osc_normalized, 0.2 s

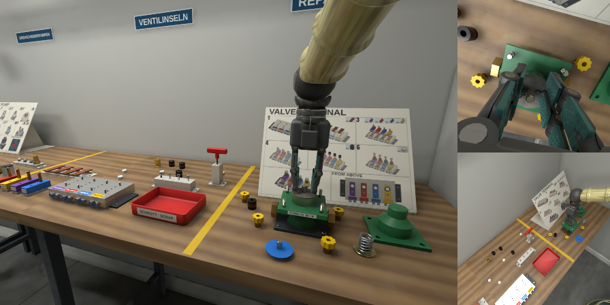R 843 -132 109, -1 0 -100, 19 -98 0, 29. Base. Camera 313 -227 321, 84 48 -26, 50 -87 -1

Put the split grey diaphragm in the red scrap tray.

[0.002, -0.004, -0.006, 0.000, 0.000, 0.000, 0.48, 0.000, 0.000, 0.000]
